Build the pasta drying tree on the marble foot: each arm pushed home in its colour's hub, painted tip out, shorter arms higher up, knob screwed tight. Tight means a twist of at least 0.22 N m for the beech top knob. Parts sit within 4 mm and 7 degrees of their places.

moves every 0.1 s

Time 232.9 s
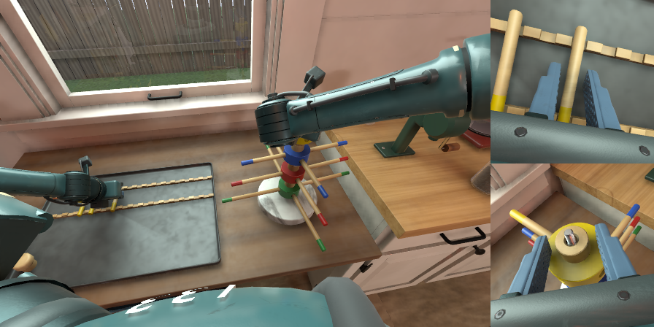C545 R536579364541550576588500453046e569514287 L397652363491585552599500516025e381546291 E521545

L500504500
hold
hold
L500500500500500500475
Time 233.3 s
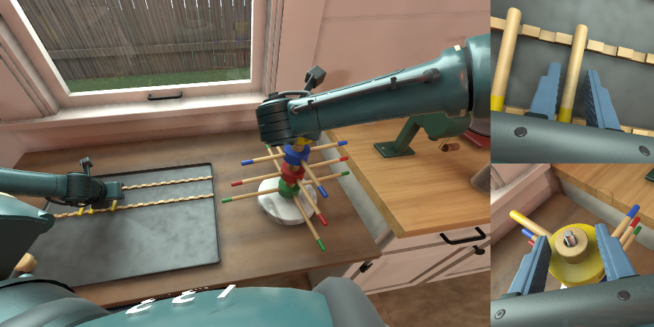C545 R537579364541550576588500453046e569514287 L397653363491585552599500516025e382547292 E521545

hold
hold
hold
hold
hold
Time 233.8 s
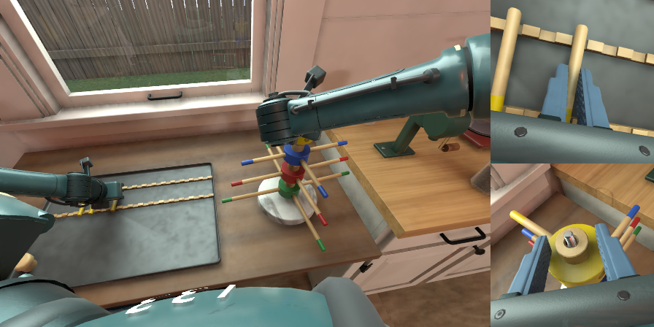C545 R537579364541550576588500453046e569514287 L397653363491585552599500516011e382547292 E521545

R499500500500496500500 L500490500
R499500500500491500500 L502479500500501500500
R500500500500485500500 L511466499500504500500
R499500501500481500500 L523458498500509500500
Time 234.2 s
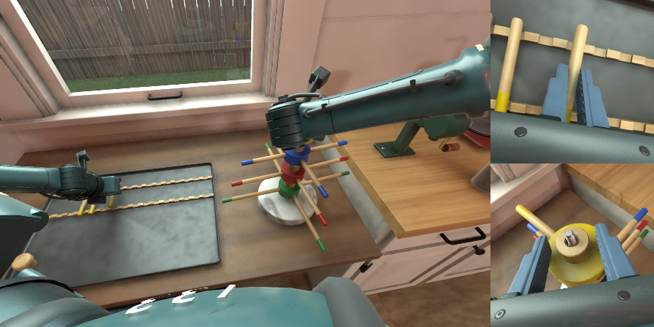C545 R536579364533550580592500462046e575513285 L398646363492585552599500515011e379544287 E521545

R499499501500480500500 L538458497500515499500
R498500500500479500500e525494489 L549462497500519499500
R498500500500478500500 L554464497500520500500
R499500500500479500500 L555465496500520500500
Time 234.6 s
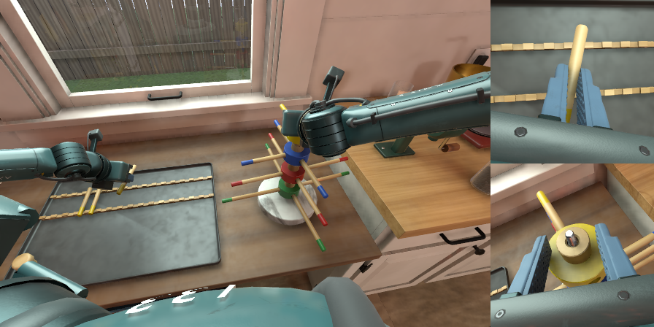C545 R535579364503550586600500496046e586511281 L418626362506585553599500488011e376542280 E521545

R499500501500479500500 L555464496500520500500
R498500500500479500500 L555464496500521500500
R499500500500479500500 L554465496500521500500
R499500500500479500500 L554464495499520500500
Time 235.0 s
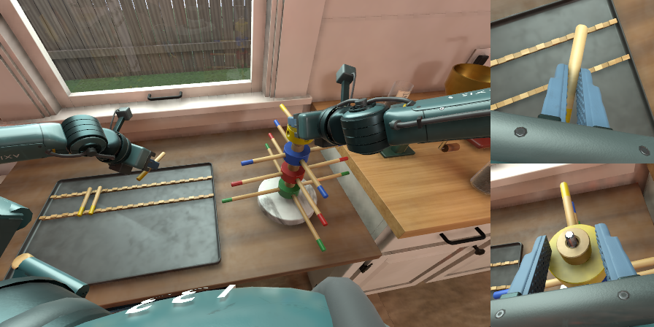C545 R535579364476550583596500528046e596512276 L442610360522585549591501458011e378541284 E521545

R499500500500479500500 L554464495499520500500
R498500499500479501500 L554464495500520499500
R498500499500479501500 L554464495500520499500
R499500499500479500500 L553465495500520500500
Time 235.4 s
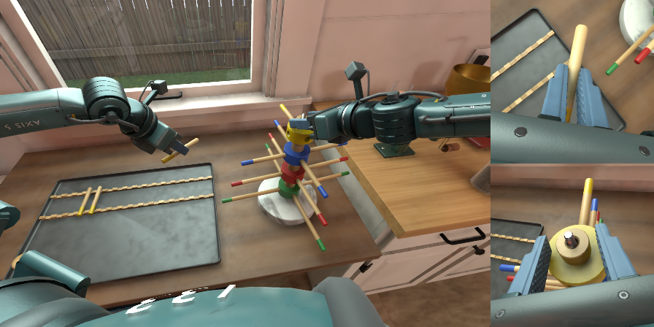C545 R534579364454550573585500553046e602515273 L463596357534585540576500435011e383541295 E521545

R499500499500479500500 L553464495500520500500
R498500499500479500500 L554465494500520500500e528490534
R498500498500479500500 L555470494500520500500e532487535
R498499498500480500500 L555477494500520500500
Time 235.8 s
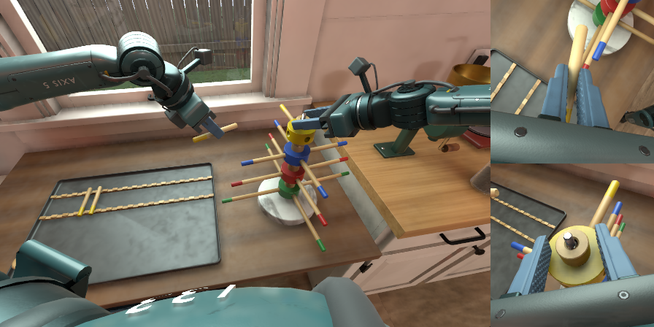C545 R534579363431550553561500580046e602518274 L490579354545585527550501413011e395537311 E521545

R499500499500484500500 L549493494500518499500
R499499499500489500474 L542507496500514499500
R498500499499494500500 L531517501500508500500
L523519505
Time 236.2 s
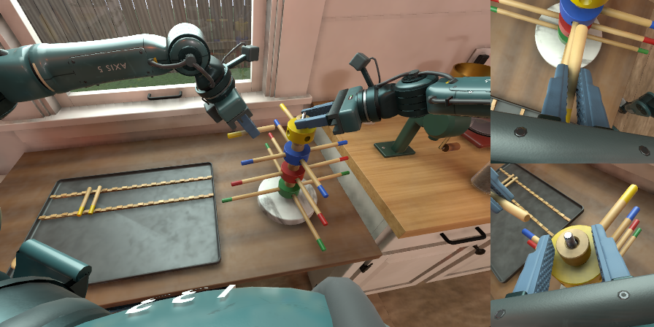C545 R534578363423550539545500589035e600521276 L509580353550585516530500405011e409537321 E521545

L515517505
L511512504
L505506502
hold
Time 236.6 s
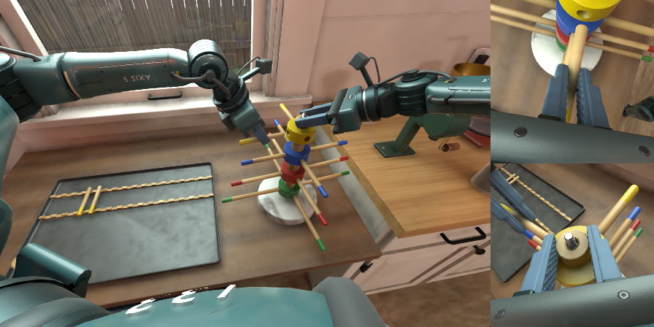C545 R534578363423550539545500589030e600521276 L514586354550585516530500405011e414539324 E521545

L500500500
hold
hold
L503500502500501499500
R500501500 L506499503
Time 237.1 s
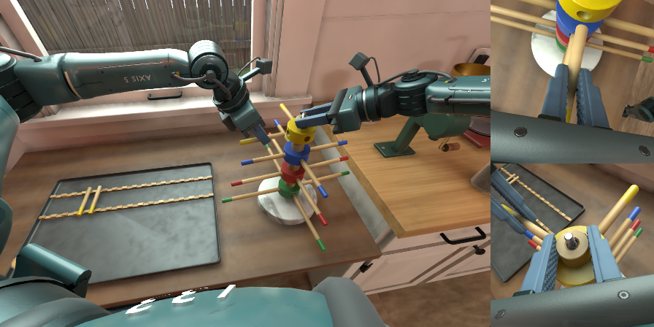C545 R534578363423550539545500589030e600521276 L514586354550585516530500405011e414539324 E521545

R500503500 L509499503500501500500
R500506500 L510499503
R497508499499499499500 L511499503501500499500
R495510498 L511499504501500498500
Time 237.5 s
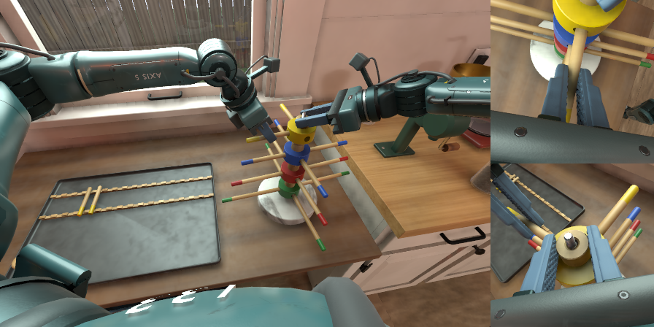C545 R534578363423550539545500589030e600521277 L518586356551585515529500404011e418539326 E521545

L515499504
L520499505
R492510497498498500500 L522498506501501497500
R491510497498497500500 L521498505502501496500
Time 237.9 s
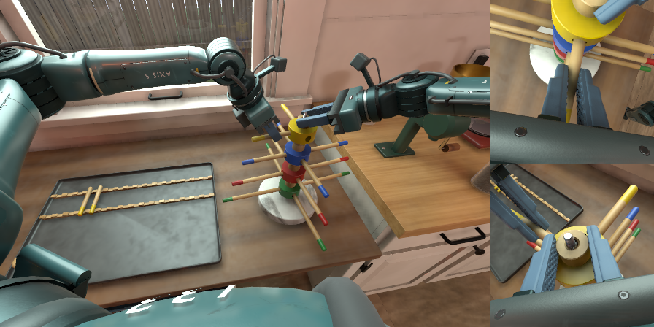C545 R534578363423550540546500589030e601521277 L521586357550585515529500404011e422539328 E521545

L517498504
L513498503501501496500
hold
hold
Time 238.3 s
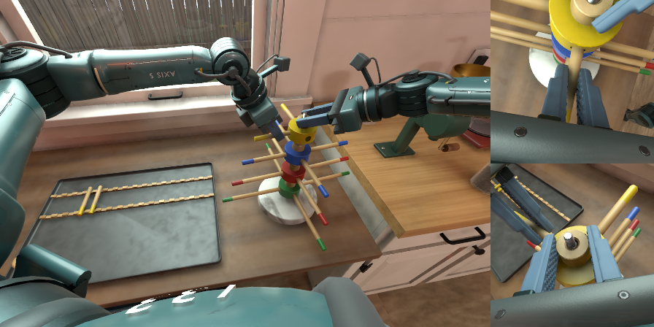C545 R534578363423550540546500589030e600522277 L523586358550585516529500404011e423539328 E521545

R494507498499498500500 L506499501501500498500
R498505499500499500500 L501500500500500500511
R499503500 L500500500
R500501500 L499500500
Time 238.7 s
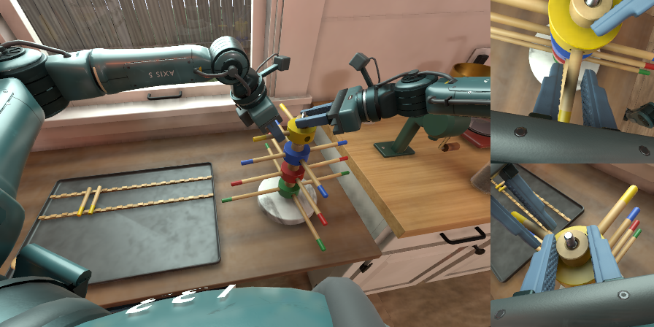C545 R534578363423550539545499589030e600521277 L522585357550585516529500404022e422539328 E521545

R500501500499500500500 L496492500
R500501500499501500500 L492484499500499500500e493491497
R500501500500504500500 L482479499500496500500e484489493
R500501500500509500500 L469479499500492500500e473489487
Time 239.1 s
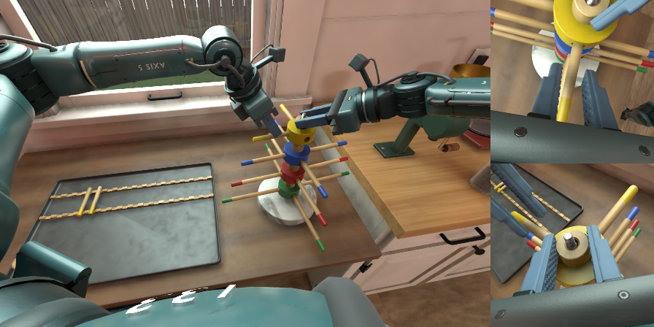C545 R534579363424550541547500588030e600521276 L518580357550585517531500405022e418537326 E521545

R501501500499514500500 L453488501500488500503
R501501501499518500500 L442499502500484500500
R501501501500521500500 L438508502500482500500
R501501501500521500500 L440515502500483500500
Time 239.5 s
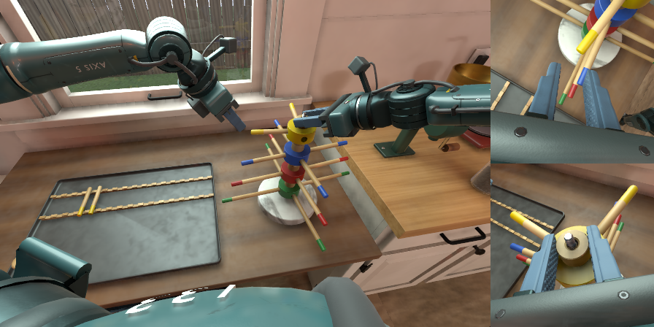C545 R534578363437550560568499573030e603517273 L495578357545585528552501415025e400536315 E521545

R501501500499521501500 L441522502499483500500
R501501501499521501500 L443526502499483500500
R501502501500521500500e492495504 L443529502500483500500
R501502500499521500500 L444530502500483500500
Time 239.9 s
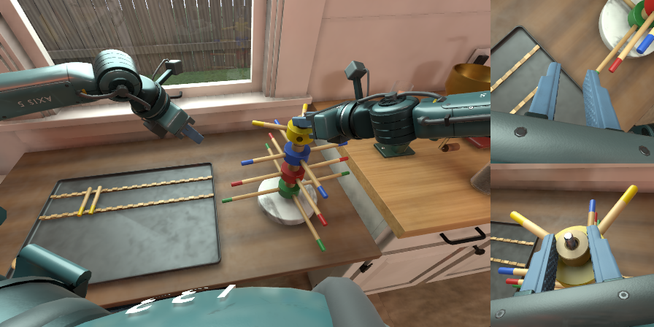C545 R535578364456549575586500551030e600513273 L472587358538585537570500429025e385540298 E521545

R502502500499521500500 L443531502500483500500
R501502500499521500500 L443531501500483500500
R501502500499521501500 L443531501500483501500
R501502500499521501500 L443531501500483501500
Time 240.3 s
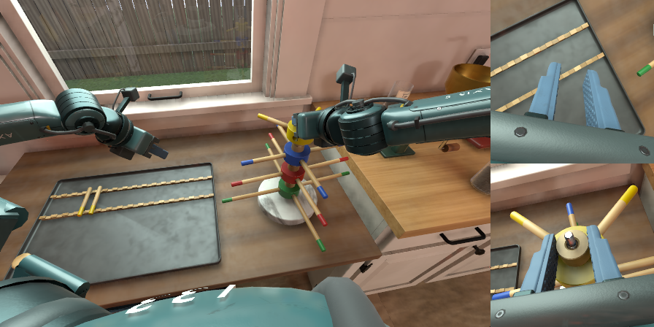C545 R535578364485549586599499517030e593511277 L444602359526585547588500452025e377541282 E521545

R501502500499521501500 L444530502500483500500
R501502500499521501500e485498507 L442531501500483500500e494500479
R501502500499521501500 L442531501500483500500e495500483
R501502500499521500500 L443529501500483500500e496500489
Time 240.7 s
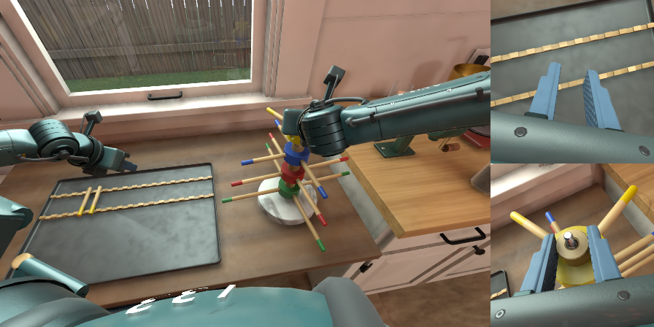C545 R536578364513550586599500485030e582511282 L419616360513584552597500476025e374540273 E521545

R501502499499521500500 L444530500500483501500e498500495
R501502499500520501500 L443530500500483501500e499501499
R501502499500516501500 L443530500500483500500
R500502499499512501500 L445529500500483500500
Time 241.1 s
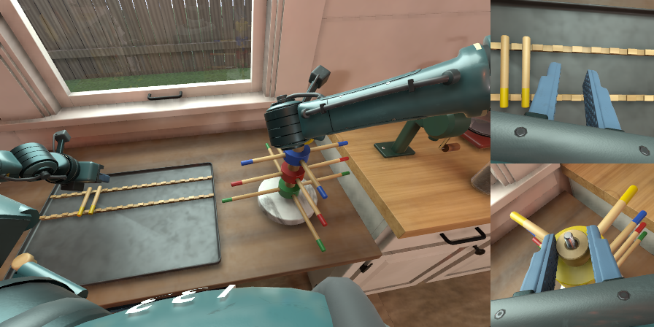C545 R537578364537549579591499458030e572513286 L394629360499585553600500502025e374540272 E521545

L456523500500487500500
L469515500500491501500
L484507499500495501500
hold
